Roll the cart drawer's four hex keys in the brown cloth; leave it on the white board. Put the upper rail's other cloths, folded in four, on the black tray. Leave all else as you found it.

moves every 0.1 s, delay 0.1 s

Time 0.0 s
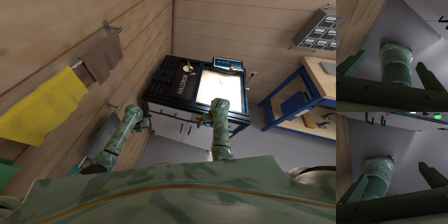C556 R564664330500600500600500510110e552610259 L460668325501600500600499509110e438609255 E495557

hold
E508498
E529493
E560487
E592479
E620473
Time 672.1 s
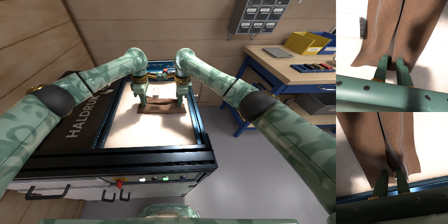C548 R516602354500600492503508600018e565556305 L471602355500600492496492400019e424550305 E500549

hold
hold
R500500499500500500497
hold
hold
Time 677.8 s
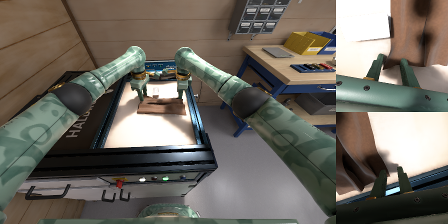C548 R518603371500599510503490599024e559554306 L468605371500600498471498404036e436550307 E500549

R500504500
R500502502
R500502504
R500502506
R500501506
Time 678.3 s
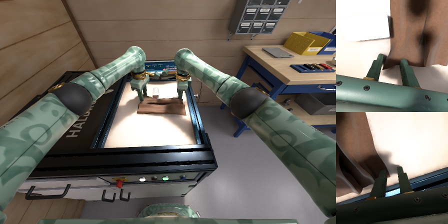C548 R518605372500599510503490599024e557553306 L468605371500600498471498404036e436550307 E500549

R501501506
R501501506
R500501506
R500501506501500500503
R500499504500500500500
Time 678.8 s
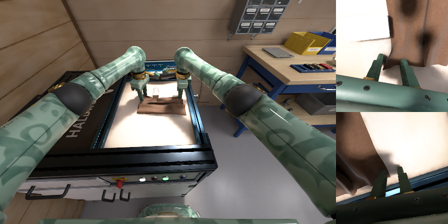C548 R519605376500600510504490599024e552550306 L468605371500600498471498404036e436550307 E500549

R500496502
R499494501500500500500
R500494499499500500505
R500496493497500500500
R499499488495500500503
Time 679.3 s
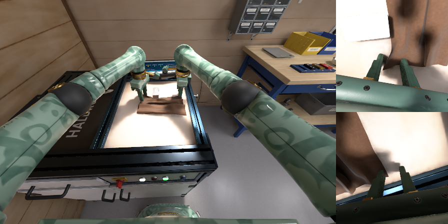C548 R519603376500600509504491600032e548548306 L468605371500600498471498404036e436550307 E500549

R500501486494500500500
R500500487495500500500
R500500492497500500500
R500500497
hold
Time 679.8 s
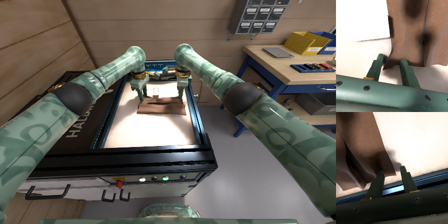C548 R518603371500600501503499600035e551550306 L468605371500600498471498404036e436550307 E500549

R500499499
hold
hold
R500502497498500500500
R500503494496500500500
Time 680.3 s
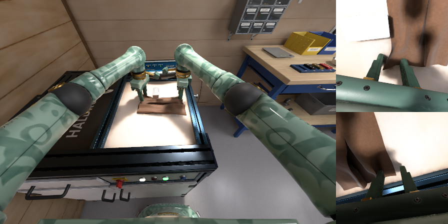C548 R518603370500600500503500600035e551550306 L468605371500600498471498404036e436550307 E500549

R499504495
R500504498 L500501499500500501500
R500504500 L500501499499500501500
R500504500 L500501500
hold
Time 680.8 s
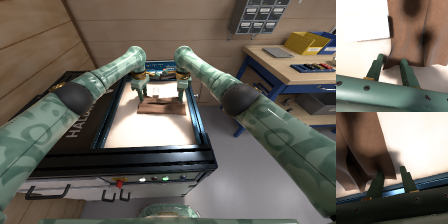C548 R518605369500600497503503600035e549550305 L468605371499600497471497404036e437550307 E500549

hold
hold
R500501499500500500497 L500501499500500500496
R500501498500500500493 L500501498500500500492
R500501497 L499501497
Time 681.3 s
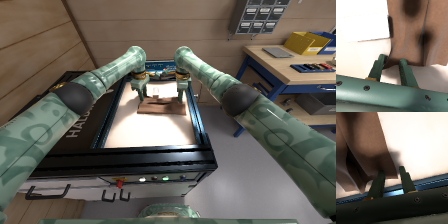C548 R518605369500600497503503600028e550550305 L468605370499600497470497405028e437550307 E500549

R500501497500500500496 L499501497499500500496
R500501497 L499501497
R501501497500500501497 L499501497500500500496
R501501497 L499501497
R500501497500500500495 L499501497500500500496
